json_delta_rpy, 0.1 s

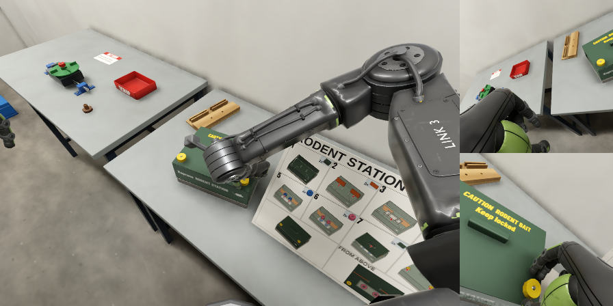R 429 -121 120, 1 0 -100, 68 -73 1, 35, tips 15 21 124, 24 72 126, 6 71 125, -10 40 66, -21 39 59. L 433 331 334, 0 0 -100, -94 34 0, 11, tips 15 -29 124, 15 -65 126, 6 -44 74, -10 -40 66, -21 -39 59. Base. Camera 99 -13 625, 64 -13 -76, -20 -98 0

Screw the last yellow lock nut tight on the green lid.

{"right": {"position": {"x": -0.1, "y": -0.1, "z": -0.5}, "rotation": {"roll": 0.0, "pitch": 0.1, "yaw": 11.0}}}
